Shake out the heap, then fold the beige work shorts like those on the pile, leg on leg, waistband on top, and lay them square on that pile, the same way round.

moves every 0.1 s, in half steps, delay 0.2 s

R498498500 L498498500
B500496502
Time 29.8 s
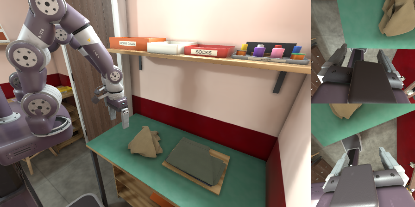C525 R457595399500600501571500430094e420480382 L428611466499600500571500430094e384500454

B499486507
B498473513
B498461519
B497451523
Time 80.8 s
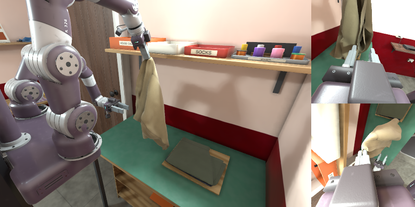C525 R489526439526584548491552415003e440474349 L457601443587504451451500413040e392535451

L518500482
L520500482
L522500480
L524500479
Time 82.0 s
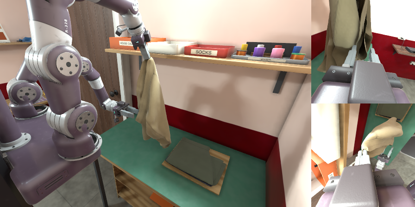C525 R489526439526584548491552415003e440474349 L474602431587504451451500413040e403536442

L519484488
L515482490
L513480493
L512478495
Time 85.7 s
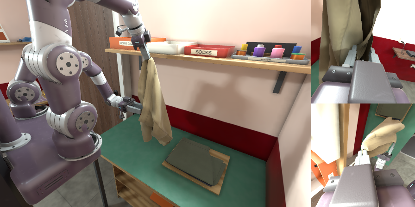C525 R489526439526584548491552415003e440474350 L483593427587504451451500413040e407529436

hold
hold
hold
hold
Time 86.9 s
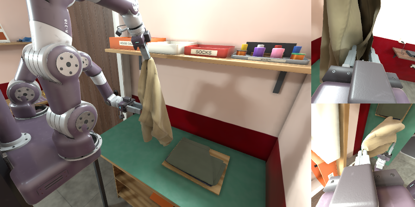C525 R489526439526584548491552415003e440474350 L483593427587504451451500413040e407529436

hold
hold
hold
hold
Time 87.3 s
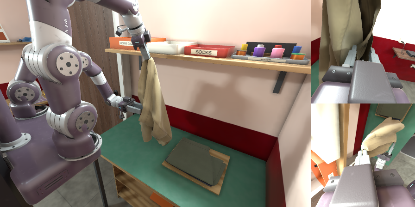C525 R489526439526584548491552415003e440474350 L483593427587504451451500413040e407529436

hold
hold
hold
hold
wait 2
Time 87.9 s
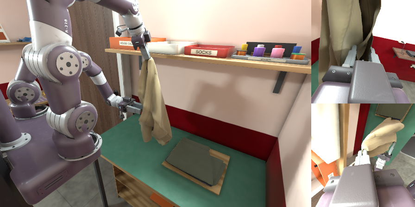C525 R489526439526584548491552415003e440474350 L483593427587504451451500413040e407529436

hold
hold
hold
hold
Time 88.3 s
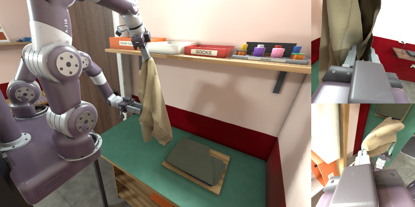C525 R489526439526584548491552415003e440474350 L483593427587504451451500413040e407529436

hold
hold
hold
hold
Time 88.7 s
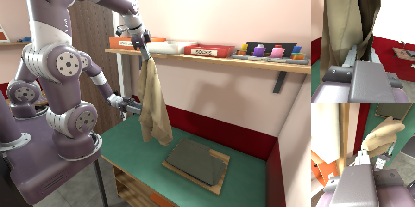C525 R489526439526584548491552415003e440474350 L483593427587504451451500413040e407529436

hold
hold
hold
hold
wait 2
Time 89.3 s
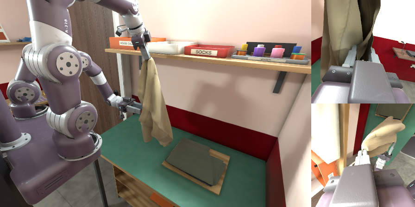C525 R489526439526584548491552415003e440474350 L483593427587504451451500413040e407529436

hold
hold
hold
hold
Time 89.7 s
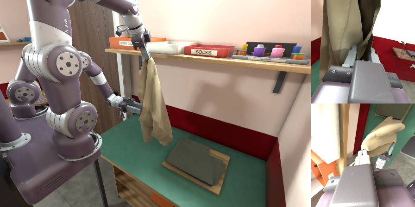C525 R489526439526584548491552415003e440474350 L483593427587504451451500413040e407529436

hold
hold
hold
hold
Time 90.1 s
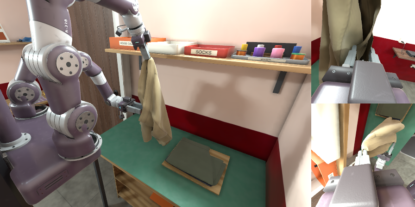C525 R489526439526584548491552415003e440474350 L483593427587504451451500413040e407529436

hold
hold
hold
hold
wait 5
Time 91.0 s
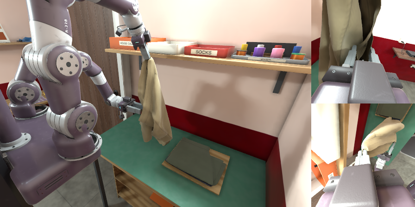C525 R489526439526584548491552415003e440474350 L483593427587504451451500413040e407529436

hold
hold
hold
hold
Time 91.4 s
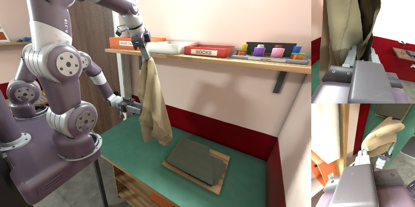C525 R489526439526584548491552415003e440474350 L483593427587504451451500413040e407529436

hold
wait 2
L496498498
L492500501
L486502503
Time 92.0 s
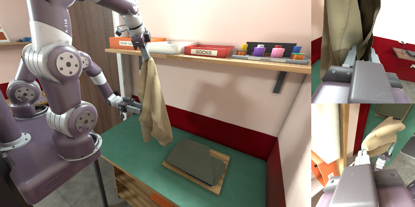C525 R489526439526584548491552415003e440474350 L483593427587504451451500413040e407529436

L484504506
L483504506
L483506508
L481506508
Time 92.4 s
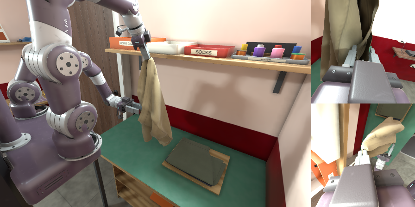C525 R489526439526584548491552415003e440474350 L480594428587504451451500413040e406529437

L479506508
L477508508
L475510509500502498500
L475512507500504498500
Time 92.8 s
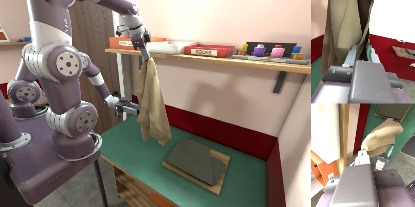C525 R489526439526584548491552415003e440474350 L476595430587504451451500413040e404530439

L475514507500504500500
L475514507500506500500
L477514506500506500500
L478514504500504500500
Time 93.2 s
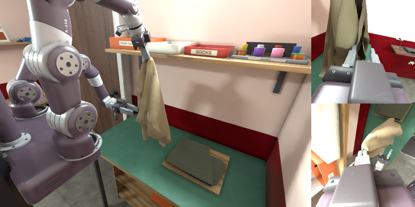C525 R489526439526584548491552415003e440474350 L471598432586503449449500414040e402533442

L480512504500504500500
L480512502500504500500
L482510502500504500500
L484510502500504500500
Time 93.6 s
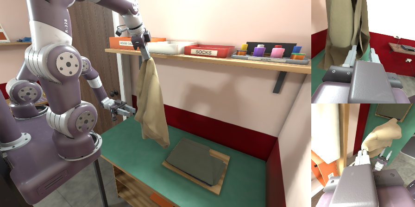C525 R489526439526584548491552415003e440474349 L467601434584503446446500416040e401536445

L486510501
L488508501500502500500
L492504501
hold
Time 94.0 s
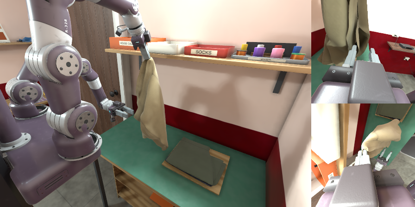C525 R489526439526584548491552415003e440474349 L464604434583503444444500417040e399538447

hold
hold
hold
hold
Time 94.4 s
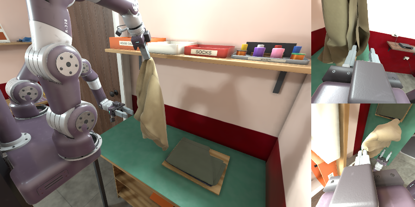C525 R489526439526584548491552415003e440474350 L463604435583503444444500417040e399539448

hold
hold
hold
hold
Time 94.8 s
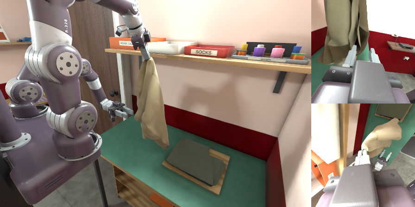C525 R489526439526584548491552415003e440474350 L463604435583503444444500417040e399539448

hold
hold
hold
hold
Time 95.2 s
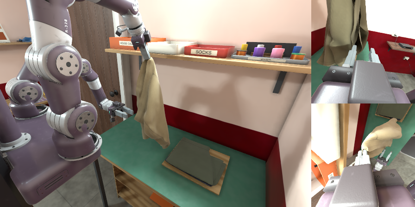C525 R489526439526584548491552415003e440474350 L463604435583503444444500417040e399539448

hold
hold
hold
hold
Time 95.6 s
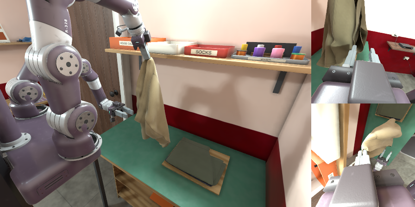C525 R489526439526584548491552415003e440474350 L463604435583503444444500417040e399539448

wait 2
L497498494496498500500
L495496490494496503500
L495496488492494505500
L495496488490494505500
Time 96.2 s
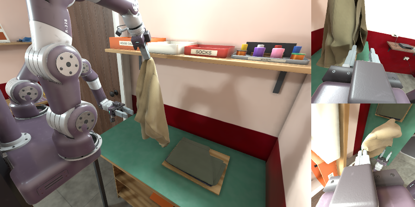C525 R489526439526584548491552415003e440474350 L463604434583503444444499417040e399539448

L499496486488494505500
L501494486488492505500
L505494485487492507500
L509494485487492507500
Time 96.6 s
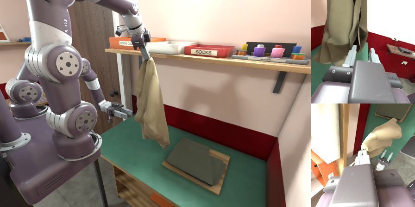C525 R489526439526584548491552415003e440474349 L463604432585502448448491415040e399537446

L513496485485490508500
L514494484485490508500
L515494486486492505500
L517496486488492505500
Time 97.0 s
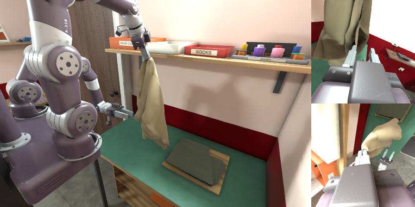C525 R489526439526584548491552415003e440474350 L465603430588502453454481413040e401536443

L521496486
L524494483498498502500
L526496483
L525496485
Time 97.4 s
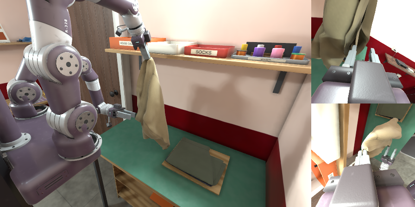C525 R489526439526584548491552415003e440474350 L469602427591502458460471413040e404535440

L513496491
hold
L498498500
hold
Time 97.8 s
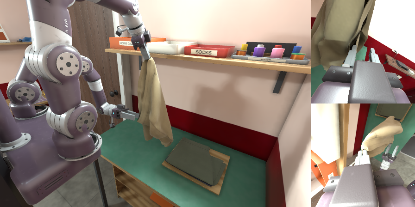C525 R489526439526584548491552415003e440474350 L474602424591502458461470413040e407534437

hold
hold
hold
hold
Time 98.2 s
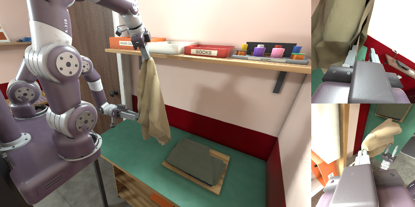C525 R489526439526584548491552415003e440474350 L474602424591502458461470413040e407534437

hold
hold
hold
hold
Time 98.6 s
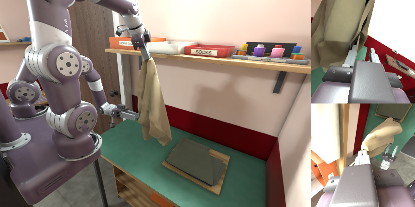C525 R489526439526584548491552415003e440474350 L474602424591502458461470413040e407534437

hold
hold
hold
hold
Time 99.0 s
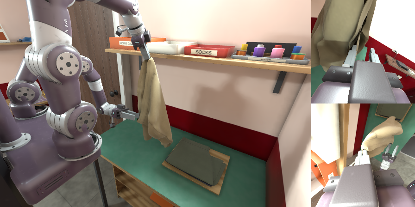C525 R489526439526584548491552415003e440474350 L474602424591502458461470413040e407534437

hold
hold
hold
hold
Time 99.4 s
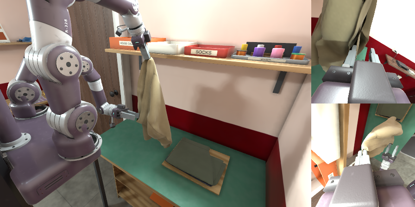C525 R489526439526584548491552415003e440474350 L474602424591502458461470413040e407534437

hold
hold
hold
hold
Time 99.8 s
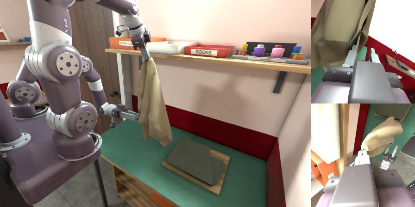C525 R489526439526584548491552415003e440474350 L474602424591502458461470413040e407534437

hold
hold
hold
hold
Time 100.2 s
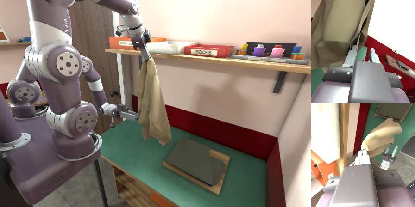C525 R489526439526584548491552415003e440474350 L474602424591502458461470413040e407534437

hold
hold
hold
hold
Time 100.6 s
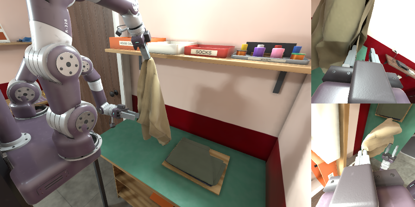C525 R489526439526584548491552415003e440474350 L474602424591502458461470413040e407534437

hold
hold
hold
hold
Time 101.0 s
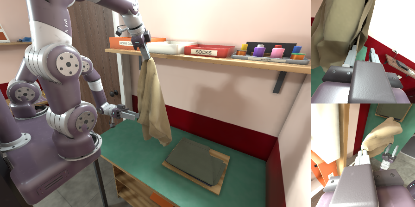C525 R489526439526584548491552415003e440474350 L474602424591502458461470413040e407534437

hold
hold
hold
hold
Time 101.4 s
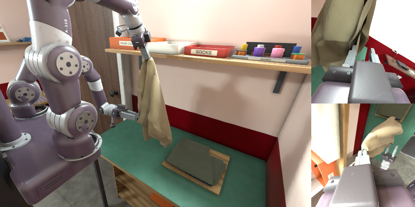C525 R489526439526584548491552415003e440474350 L474602424591502458461470413040e407534437

hold
hold
hold
hold
hold
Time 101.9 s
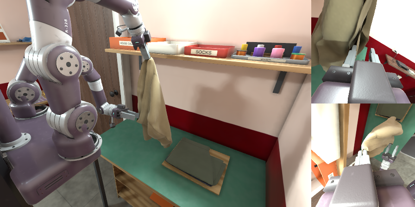C525 R489526439526584548491552415003e440474350 L474602424591502458461470413040e407534437

hold
hold
hold
hold
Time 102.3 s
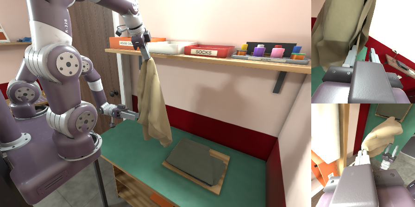C525 R489526439526584548491552415003e440474350 L474602424591502458461470413040e407534437

hold
hold
hold
hold
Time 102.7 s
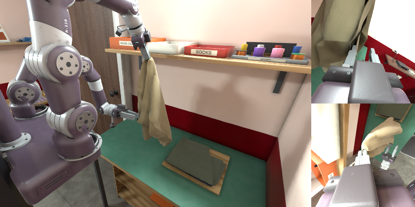C525 R489526439526584548491552415003e440474350 L474602424591502458461470413040e407534437

hold
hold
hold
hold
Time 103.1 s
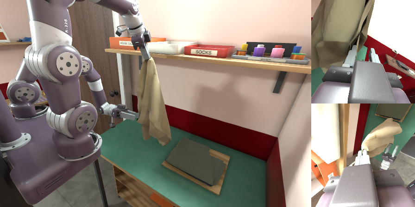C525 R489526439526584548491552415003e440474350 L474602424591502458461470413040e407534437

L494498501
L490498503
L489500507500500498500
L489500507
L489500509
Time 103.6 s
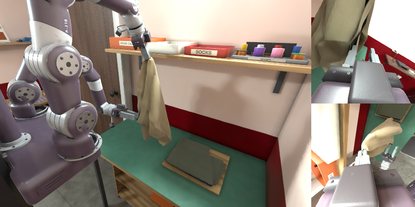C525 R489526439526584548491552415003e440474350 L473602425591502458461470413040e406534438

L489500511
L491502509
L495502507
L496500504
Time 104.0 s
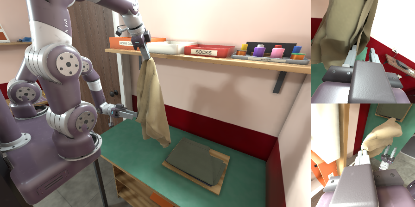C525 R489526439526584548491552415003e440474350 L471602427591502458461470413040e405535440

hold
hold
hold
hold
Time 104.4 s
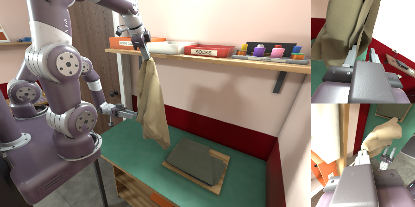C525 R489526439526584548491552415003e440474350 L471603428591501458461470413040e405535440

hold
hold
hold
hold
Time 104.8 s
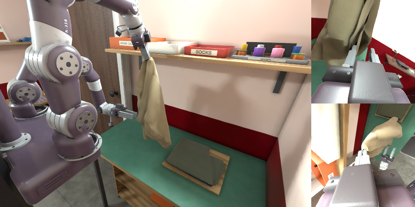C525 R489526439526584548491552415003e440474350 L471603428591502458461470413040e405535440

hold
hold
hold
hold
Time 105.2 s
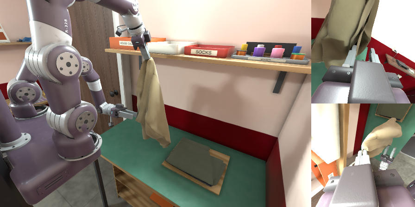C525 R489526439526584548491552415003e440474350 L471603428591502458461470413040e405535440

hold
hold
hold
hold
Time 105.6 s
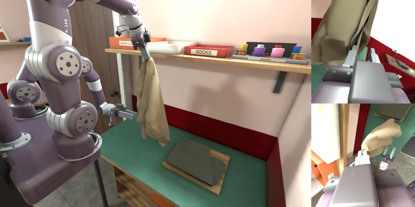C525 R489526439526584548491552415003e440474350 L471603428591502458461470413040e405535440

hold
hold
hold
hold
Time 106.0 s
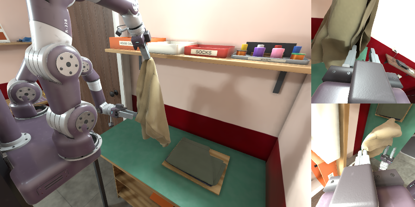C525 R489526439526584548491552415003e440474350 L471603428591502458461470413040e405535440

hold
hold
hold
hold
